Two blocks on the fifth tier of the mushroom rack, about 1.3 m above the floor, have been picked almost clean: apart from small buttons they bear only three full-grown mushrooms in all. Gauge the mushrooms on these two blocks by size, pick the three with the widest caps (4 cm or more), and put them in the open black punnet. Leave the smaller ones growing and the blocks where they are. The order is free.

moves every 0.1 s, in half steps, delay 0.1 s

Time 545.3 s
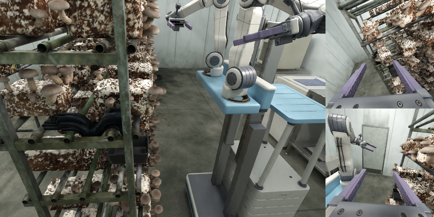C528 R522518501517513402401498483080e578483548 L554518397404527500507527596080e585483461

hold
R499502497501498503500 L495500502495502502500
R498504495503496508500 L486502507488506504496
R497510492507494514500 L474506515477510508500
R496514488511492520500 L463508522468514511493
R495516485514490523500 L455510525462516515500
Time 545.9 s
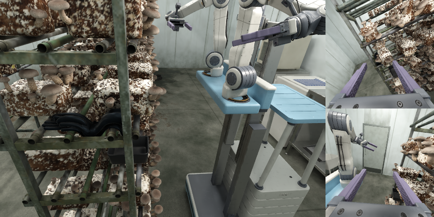C528 R521518500518514403402496481080e577483548 L552518397403526501509532594076e585483462

R494518483515488528500 L450512527457518515497
R492518482515488528500 L449512531455518516500
R492520482517488528500 L448512533455518516497
R492520484517488528500 L448512533455518516500
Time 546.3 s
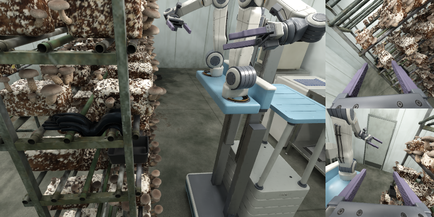C528 R521521497521524405404484475080e577483548 L545520401402519505514553584070e585483464

R492520484517488528497 L448514533455520516497
R492520484516486530500 L448514533453520515500
R490518483516486530500 L448514533453520515497
R490518483516486530500 L448514533453518515500
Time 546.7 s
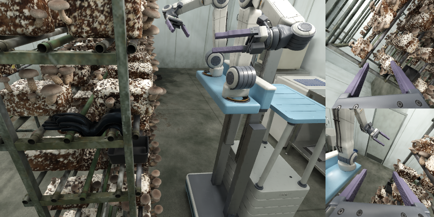C528 R519524495522536409410473467077e576483547 L537522406401512511516573567064e587483465

R490518483515488528500 L448516533453518515497
R490520483515488528500 L450516533453518513500
R490520483517488528500 L450516533453520513500
R490520483516486530500 L450518533453520513500
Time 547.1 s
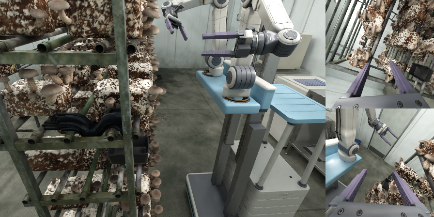C528 R518527492522546414417462458077e576483547 L529524411402508518515588545058e588483464

R490520483516486530500 L450518533455520516494
R489518485516486530500 L449518535455518516500
R489518485517488528497 L450518538454518518500
R489518485517488528500 L450518538454518518500
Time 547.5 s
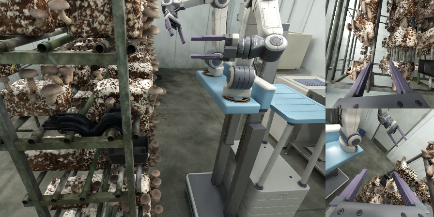C528 R516530489520557420427454449077e576483547 L521527417404506527511597520052e589483460

R489518485517488528500 L452520539454518518495
R487518484516486530500 L454518539454516518500
R487518484514486529500 L455518542453516520497
R487518484516486530500 L454518544455516521500
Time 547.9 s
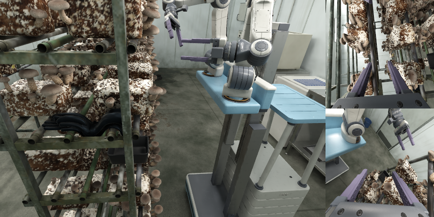C528 R514533487516566427439449440074e576483546 L513530423406504535503600495047e589483457

R487518484516486530500 L456518545454514522497
R487518484516486530500 L456518545454514522500
R486518486516486530497 L458518545454514522497
R484516485516486530500 L457520547455514521500
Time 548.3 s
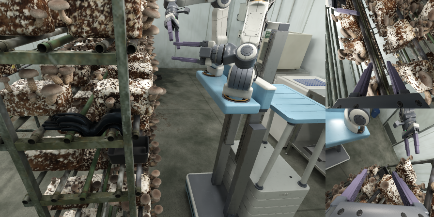C528 R512536484510574434452445431074e577483546 L506533429409503541490595471041e588483453

R484516485516486530500 L457522547453516520497
R484516485516486530500 L459522548454516518500
R484516487517488528500 L459524548452516517497
R484516487515488528500 L459524548453518515500
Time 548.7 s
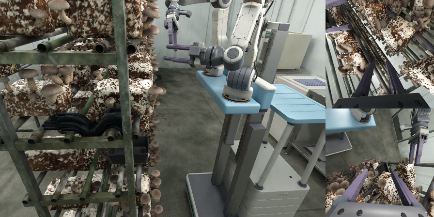C528 R510539482502581441467445423071e577483546 L499536437412504547477584450035e585483450

R484514487515488528500 L457526547452518513497
R486514488515486528500 L457526547452520511500
R486514488515486528500 L458526545453520509500
R485514490513488527500 L457524543454520507500
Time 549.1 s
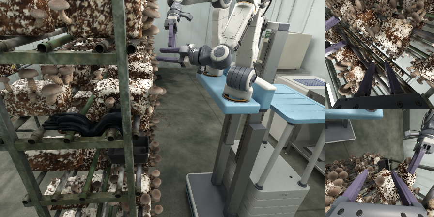C528 R508541480494585448480448417071e578483545 L492540444416511554466566434029e583483449

R485512490514488525500 L457524541452520506495
R485512490514488525500 L456522540451520508500
R485512490514488525497 L454520538451520508497
R485514490515486528500 L453518537451520508500
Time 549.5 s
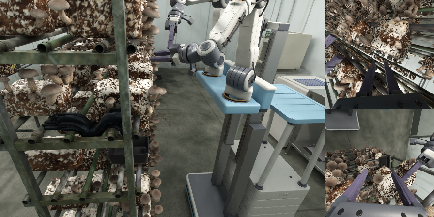C528 R505543478485587453493452413071e578483545 L486544451422522559456547423024e580483448

R485514490515486528500 L452514534452518511496
R482514491516484530500 L452512534452518511500
R479514489517484533500 L450510532453516513497
R476516490519482538500 L451510530456516512500
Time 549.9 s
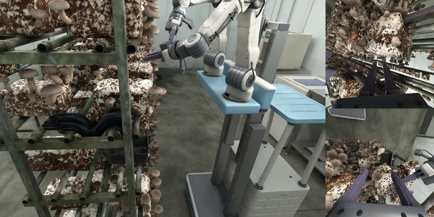C528 R503546477476588459506459409068e578483545 L478546456427533559446524419017e578484448

R473516491520480541500 L457510526461514512500
R471516492522480541500 L465514522468510511500
R470516494522478541500 L474516515477508508500
R468516498522478541500 L483520510484504507500
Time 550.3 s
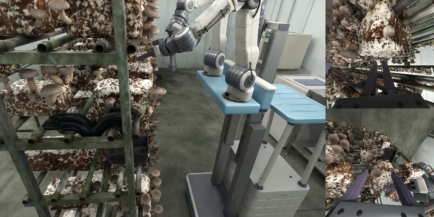C528 R499548476462585465522472407068e579483545 L471548460429542557439502421014e575484449

R469514502523480540500 L489524506
R472512504520482536500 L494524504495502502500
R476508505516484530500 L498522504
R483506504511488520500 L499516502
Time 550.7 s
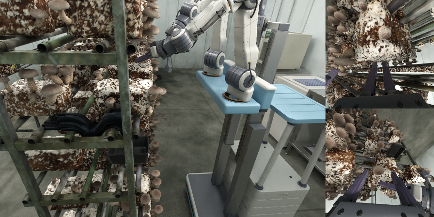C528 R494551476447580470537489408068e579483544 L469551462429544555437495422014e572484449

hold
L500506500
hold
hold
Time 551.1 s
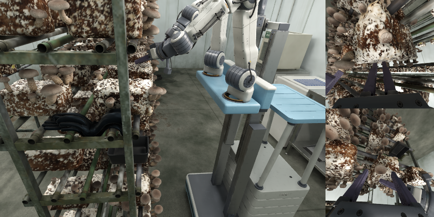C528 R492551476442576471542497409068e579483544 L469552462429543556437495423014e571485448

R498504499500500500494
R487518490 L500508500
R473534481500500500494
R464544477 L500510500
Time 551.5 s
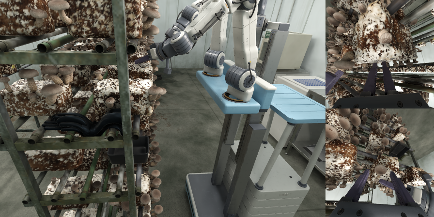C528 R492552476442576471542497409062e578483544 L469552462429543556437495423014e571485448

R463546479 L500512500
R474534485
hold
hold
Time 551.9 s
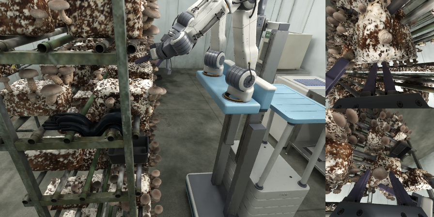C528 R486559473442576471542497409056e573483539 L469552462429542556437495423014e571485448

R498502499500500500494
hold
R500500500500500500494
hold
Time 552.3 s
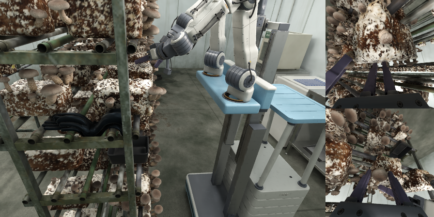C528 R486559472442576471542497409050e572484538 L469553462429542556437495423014e571485448

R500500500500500500494
hold
R498500499500500500494
hold
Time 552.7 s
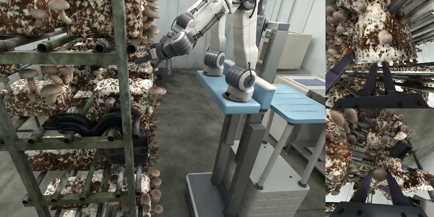C528 R486559472442576471542497409040e572484538 L469553462429542556437495423014e571485448

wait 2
R498500499500500500494
hold
R500496500 L501514498
R501490503 L501516498
R503486503
R505480504 L502518501
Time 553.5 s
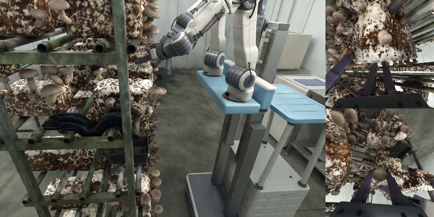C528 R486559472442576471542498409038e572484538 L469553462428542556437495423014e571485448

R505482504
R504484502 L500518500
R502488501
R502492501
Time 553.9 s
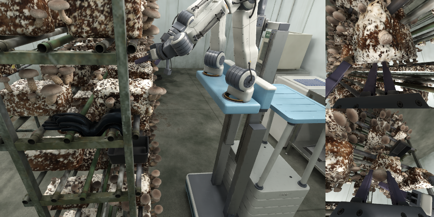C528 R487556473442576471542498409038e573483539 L469553462428542556437495423014e571485448

hold
hold
hold
R508496507 L510512487496498494500
R519492512 L518506471496496494500
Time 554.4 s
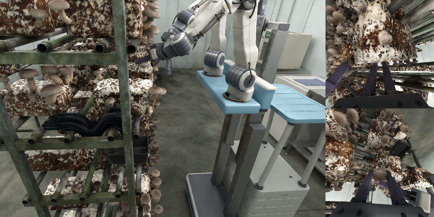C528 R487555473442576471542498409038e574483540 L469553462428541556437495423014e571485448

R528490516 L528500457497494497500
R535492514 L533492451497492497500
R543500505503500499500 L538484440497492497500
R555510492503500497500 L544474429497490497508
